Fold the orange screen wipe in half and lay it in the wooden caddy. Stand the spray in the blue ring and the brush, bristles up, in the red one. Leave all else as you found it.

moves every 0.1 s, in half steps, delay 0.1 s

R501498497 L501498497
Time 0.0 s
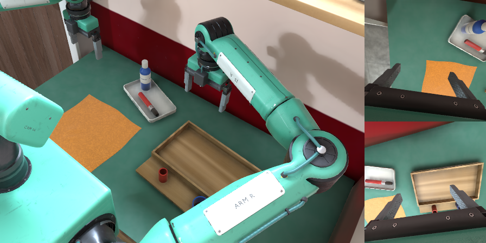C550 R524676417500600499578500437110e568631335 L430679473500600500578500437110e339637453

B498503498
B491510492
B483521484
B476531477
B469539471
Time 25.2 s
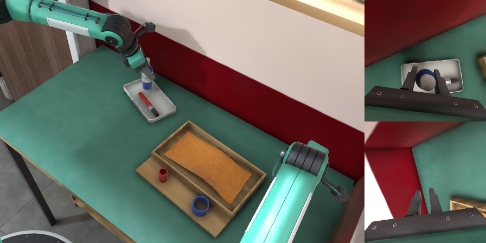C550 R591686369541578547451562439018e515646267 L483700470544588515532500405036e367642476

L533470402500532506500e556488478
L531472401500532506500e558490475
L533478400499532504500e561492472
L534482398499532504500e564498469
L533484400499532501500e562500468
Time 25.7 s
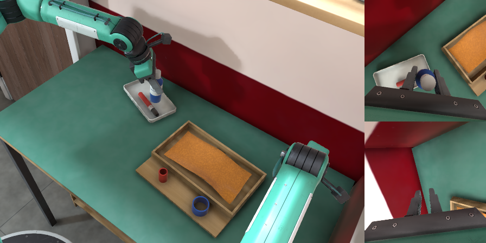C550 R591686369541578547451562439018e515646267 L493690441541591502501502400036e381637470

L533486400499534501500e558502467
L533488397497534500500e562504462
L531490398497532500500
R497496500 L533492400499532499500
L533494400499532499500
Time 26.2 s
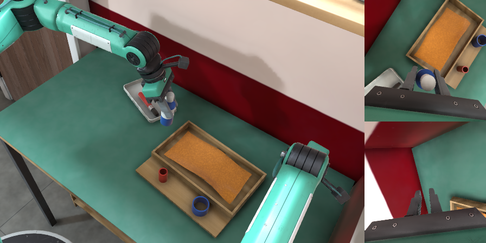C550 R592686369541578547451562439018e515646267 L504687413538592488470500405036e398637460

L533496400497532497500e559514451
L533496400497532497500e559510445
L531498401496532496500e557516444
L533502400496532496500
L533506400497532494500
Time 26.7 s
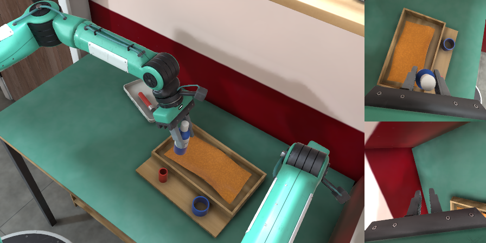C550 R592686369541578547451562439018e515646267 L514687385533591475442499418036e414640447

L533506400495532493500
L533512400495530493500e551528427
L530518408497524492500e542522430
L521520430497516494500
L512518454
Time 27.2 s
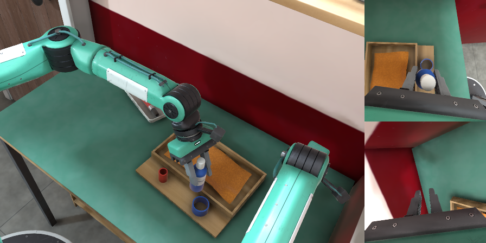C550 R592686369541578547451562439018e515646267 L523690360529589464423499436036e428647428

L505512480
L498508496
L496502502
hold
L497498500
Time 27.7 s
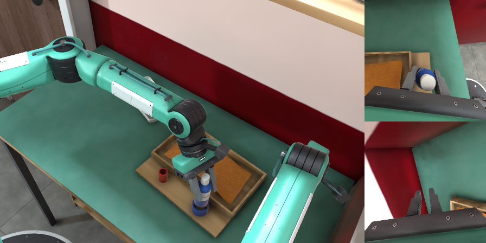C550 R592686369541578547451562439018e515646267 L526694352529588461420500440036e430650423

hold
L497498500
L499504499501500501500
L501510496
L500510497
L499510501
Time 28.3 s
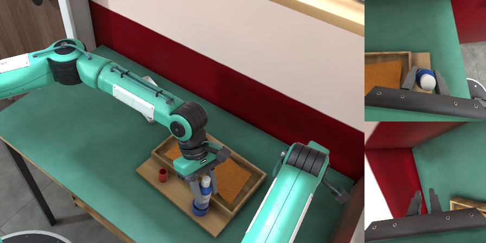C550 R592686369541578547451562439018e515646267 L526696351528588462420500440036e431650422

L497510503
L497512500
L497518500
L499526499
L497524500500500500500
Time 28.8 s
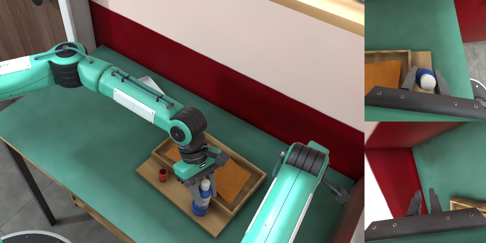C550 R591686369541578547451562439018e515646267 L526700351528588462420500440036e431653422

L496520499
L496512499
L497506500
hold
hold
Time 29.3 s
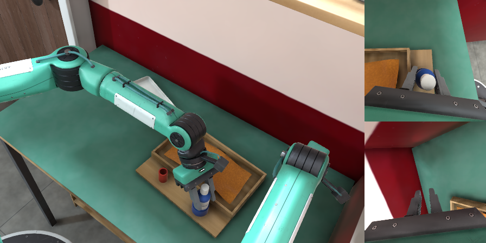C550 R592686369541578547451562439018e515646267 L526705351528588462420500440036e431656422

L497500500500500500527
hold
hold
hold
L497494500
L497482500e503488494
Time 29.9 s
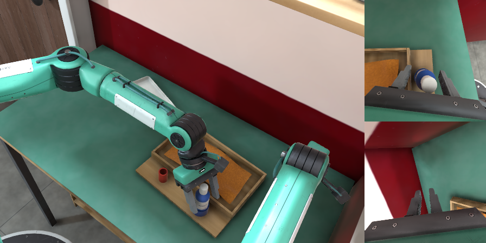C550 R592686369541578547451562439018e515646267 L526706351528588462420500440063e431656422

L497464500
L497442500
L496424502
L496410504e498452493
L493406513504500501492
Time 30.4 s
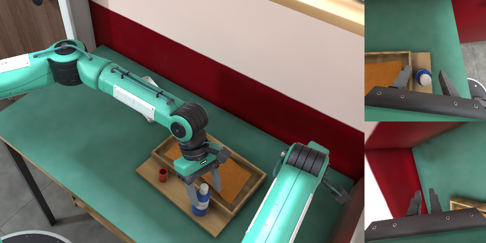C550 R592686369541578547451562439018e515646267 L526694351528588462420500440063e431650422

L479426543514500508500
L465454574522502515496
L459484595526502519500
L456502598531502520497e485470516
L456514598532502521500e488474513
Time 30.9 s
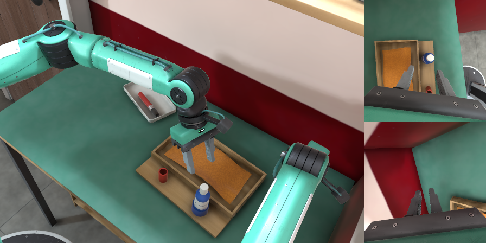C550 R591686369541578547451562439018e515646267 L520678366518595475419500441051e428637424

L454518597532500521497e488480513
L456522598532500521500
L456524598532502521497
L457524597532502521500
L456526595532500521497e495498509
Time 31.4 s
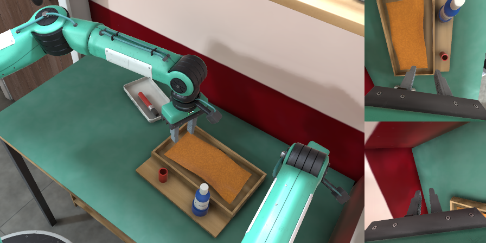C550 R592686369541578547451562439018e515646267 L509683392499600504419501442042e424631430

L456528595531500523500e492498509
L456528595531502523497e496502507
L457530594532502521500e496506507
L457532594532500521500e499512507
L460532591529500521500e500516506
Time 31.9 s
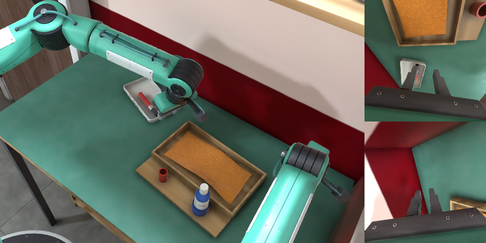C550 R592686369541578547451562439018e515646267 L497692419478592533418501443036e421631434

L460534591529502521500e500516506
L458538589531502520500
L460542585529500519500
L470542565520500513500
L480536542509500508500
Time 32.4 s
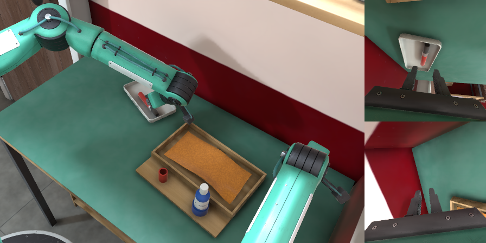C550 R592686369541578547451562439018e515646267 L486702443462573556418500443036e420635437

L488520519503500503500
L495504506
L497498500
hold
L497504500
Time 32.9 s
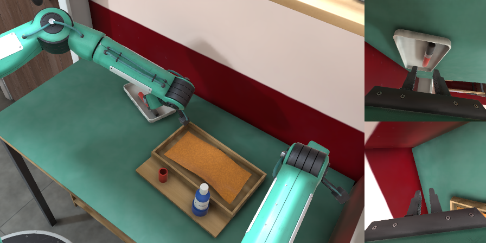C550 R592686369541578547451562439018e515646267 L484707449459569559418500443036e420638439

L492524503
L488544508500502500500e504524501
L488542508e501520501
L492528506
L493518505
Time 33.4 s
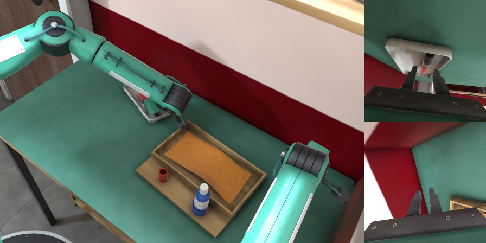C550 R592686369541578547451562439018e515646267 L483715450460569560417500444036e420642440

L494512503500500500476
hold
L497500500
L497500500
hold
L497500500499500499494
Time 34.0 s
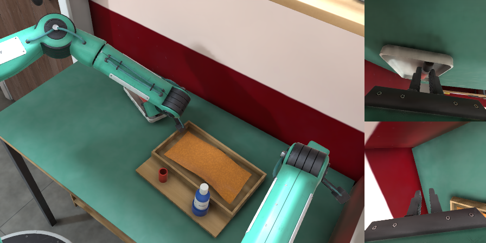C550 R592686369541578547451562439018e515646267 L482718451460569560417500444017e420644440

hold
hold
hold
L497484497499500499500
L498466493494500495500
L501448484485500489500
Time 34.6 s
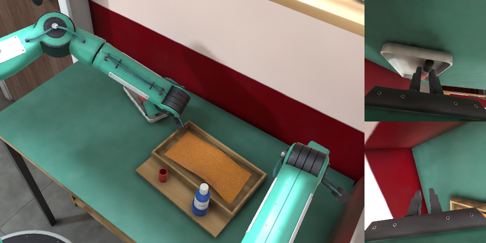C550 R592686369541578547451562439018e515646267 L482716450460570559417500444017e419643440

L502440474477498484500
L507442466472498480500e471464522
L507452460471498479500
L508458456471500479500
L509460452471500479500
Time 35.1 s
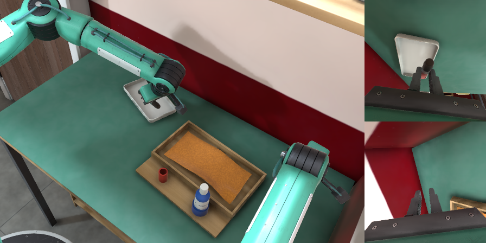C550 R592686369541578547451562439018e515646267 L484702442474588541417501444017e412633447

L508464447471498479500
L508468444469498480500
L509472443469500480500e481502518
L510474442471500479500
L510474439471498479500
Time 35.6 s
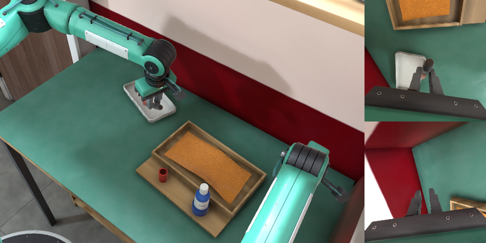C550 R592686369541578547451562439018e515646267 L488694427493599514418502443017e405632453

L510478439469498480500
L512478437468500479500
L510480436469500480500e489520515
L510482436469500480500e491522513
L510482436469500480500e489528515
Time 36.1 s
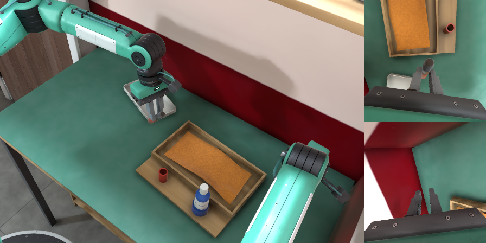C550 R592686369541578547451562439018e515646267 L492688409512598486419502441017e400636458

L510486436469498480500
L510488436471498479500
L510490436469500477500
L510492436468500479500
L510498436469500480500e502550504
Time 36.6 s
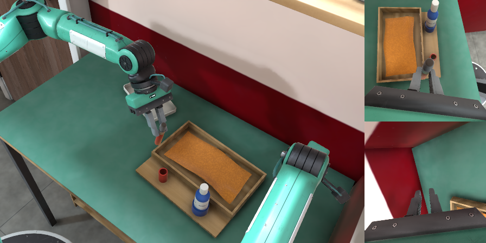C550 R592686369541578547451562439018e515646267 L495685392531586460420502441017e398644461

L510504436471500481500e500546503
L506512446478500485500
L503518462487500491500
L501514479493500496500
L498510493
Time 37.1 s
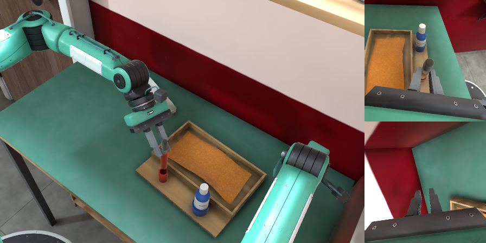C550 R592686369541578547451562439018e515646267 L498689377542572444420500440017e398655462

hold
hold
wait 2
L494504500501500499500
L494510500504500498500
L494510500
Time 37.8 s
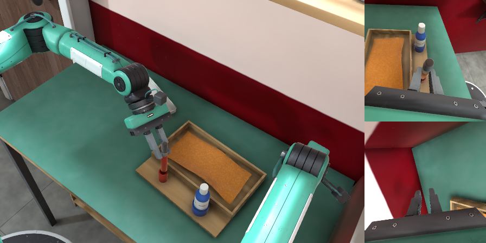C550 R592686369541578547451562439018e515646267 L498690377542572444420500440017e398657462

L496508499500500500500
L497512500
L499516501
L497530500
L497542500
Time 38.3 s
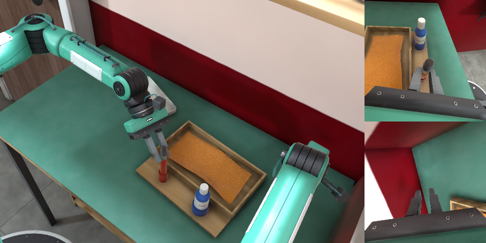C550 R592686369541578547451562439018e515646267 L498693377542572445420501440017e398658462

L497536500
L497524500
L497514500
L497506500
hold
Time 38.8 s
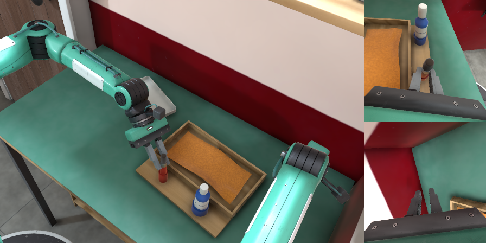C550 R592686369541578547451562439018e515646267 L498703377542572445420501440017e398664462

hold
hold
L497498500500500500519
hold
hold
hold
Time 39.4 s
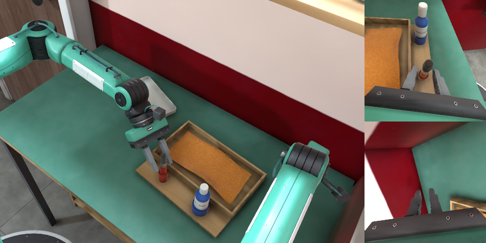C550 R592686369541578547451562439018e515646267 L498703377542572445420501440036e398664462

L494492503e499494501
L489484512e490492507
L482472519e482486513
L476458526
L474444531
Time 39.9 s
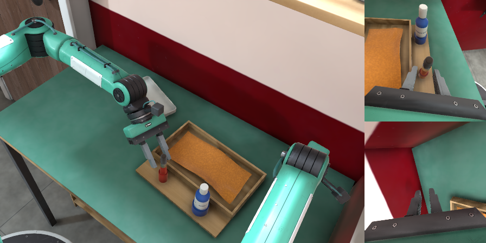C550 R592686369541578547451562439018e515647267 L496700379542572445420501440036e396661464

L477432531
L478424526
L478418526e478464512
L480426522e481462509
L485442516e486474506
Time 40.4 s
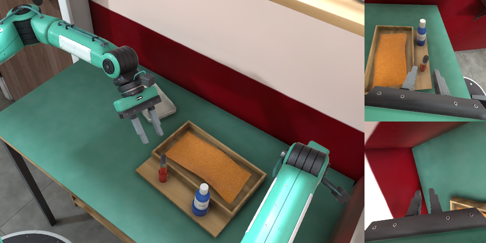C550 R592686369541578547451562439018e515646267 L490681387542572445420501440036e389653468

L492464509e496490502
L496484504
hold
L497498500
hold
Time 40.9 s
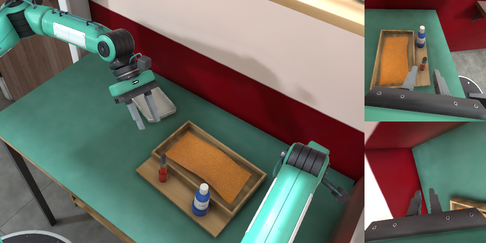C550 R592686369541578547451562439018e515647267 L489673390542572445420501440036e387649469

hold
hold
hold
hold
hold
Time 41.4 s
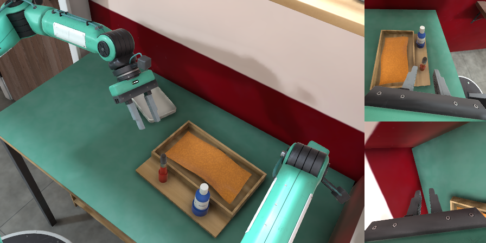C550 R592686369541578547451562439018e515646267 L489673390542572445420501440036e387649469

hold
hold
hold
hold
hold
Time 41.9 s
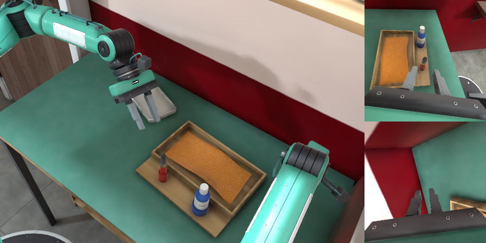C550 R592686369541578547451562439018e515646267 L489673390542572445420501440036e387649469

done
